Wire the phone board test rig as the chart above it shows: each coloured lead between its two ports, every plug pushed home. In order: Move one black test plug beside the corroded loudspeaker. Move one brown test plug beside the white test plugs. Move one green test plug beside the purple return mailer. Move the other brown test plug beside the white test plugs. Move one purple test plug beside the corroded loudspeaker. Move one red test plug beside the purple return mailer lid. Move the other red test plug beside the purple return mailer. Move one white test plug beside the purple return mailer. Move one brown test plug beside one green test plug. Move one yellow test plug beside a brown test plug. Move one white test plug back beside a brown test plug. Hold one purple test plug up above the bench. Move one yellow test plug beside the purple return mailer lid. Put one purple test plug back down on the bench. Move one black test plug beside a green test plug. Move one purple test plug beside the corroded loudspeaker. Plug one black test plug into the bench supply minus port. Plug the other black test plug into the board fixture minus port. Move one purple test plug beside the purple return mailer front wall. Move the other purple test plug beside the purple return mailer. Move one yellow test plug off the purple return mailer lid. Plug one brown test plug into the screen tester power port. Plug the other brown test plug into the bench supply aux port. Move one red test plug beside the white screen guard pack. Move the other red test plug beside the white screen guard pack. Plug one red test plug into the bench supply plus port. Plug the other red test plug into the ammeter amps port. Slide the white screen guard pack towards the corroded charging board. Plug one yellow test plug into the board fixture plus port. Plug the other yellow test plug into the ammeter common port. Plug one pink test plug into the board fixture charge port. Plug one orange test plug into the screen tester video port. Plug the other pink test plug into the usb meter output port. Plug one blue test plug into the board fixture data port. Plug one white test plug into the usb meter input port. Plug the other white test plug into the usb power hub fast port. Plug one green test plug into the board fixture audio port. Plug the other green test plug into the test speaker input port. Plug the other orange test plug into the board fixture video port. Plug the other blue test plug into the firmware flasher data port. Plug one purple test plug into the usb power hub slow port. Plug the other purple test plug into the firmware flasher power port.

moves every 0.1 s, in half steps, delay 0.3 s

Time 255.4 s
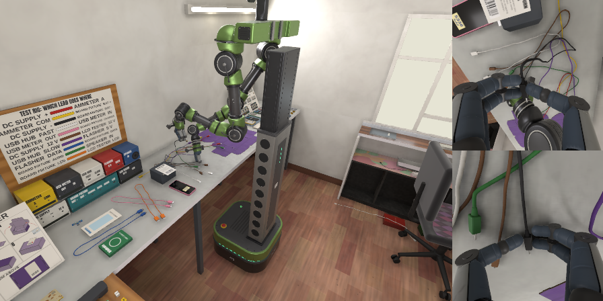C530 R456743617505600505470497595011t500485627i512514630m488513631e519641647 L429690601500600500441500581005t500506627i512483629m488485631e519654561

Rt500501500i500498499m500496498
Rt500504499i500496498m500494497
Rt500507497i500495497m500493496
Rt500506498i500495498
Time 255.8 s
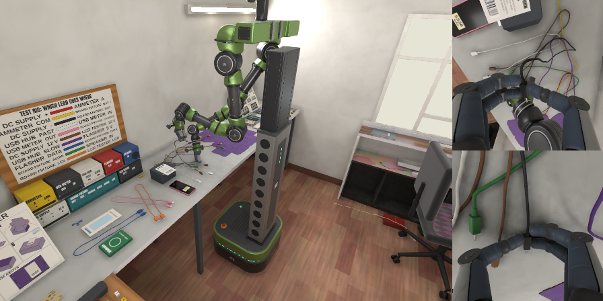C530 R455743617505600505470497595006t500487628i512511630m488510631e519641647 L429690601500600500441500581005t500506627i512483629m488485631e519654561

hold
hold
hold
hold
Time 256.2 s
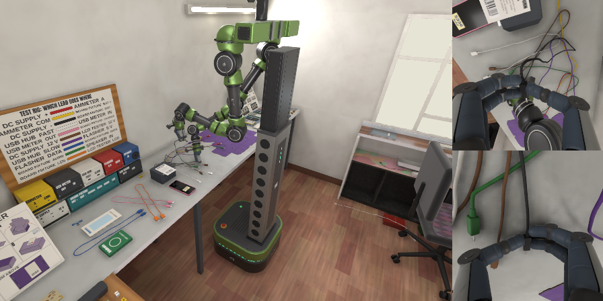C530 R455744617505600505470496595004t500488626i512510629m488509630e519641647 L429690601500600500441500581005t500506627i512483629m488485631e519654561

hold
Rt500504499i500497499m500495497
Rt500500501i500501500m500501499
Rt500495503i500506501m500507500
Rt500493504i500508502m500508501
Rt500492505i500508503m500508501
Rt500490505i500508503m500507501
Rt500490506i500507503
